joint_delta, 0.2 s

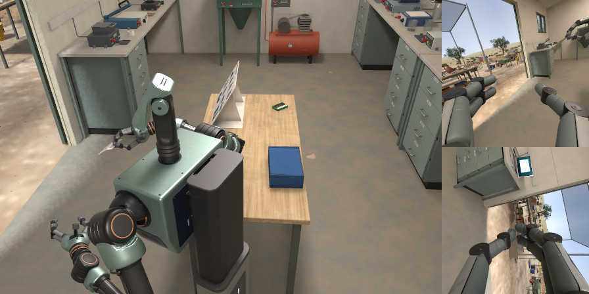R joints 6 51 110 103 -47 -36, 564 -251 1070, 61 75 -26, 32 7 95, 0, tips 0 -5 145, 12 7 146, -12 7 146. L joints -34 11 138 68 -23 17, 436 147 1013, 88 -47 0, -45 -85 -27, 65, tips 0 42 145, 12 -40 147, -12 -41 146. Torso joints 700. Base. Camera -538 667 1955, 43 -70 -56, -86 -50 -4

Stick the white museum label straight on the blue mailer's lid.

R499502501503502499500t500510495i500490496m500490496 L499499501500500499501t500499500i500500500m500500500 B442480515
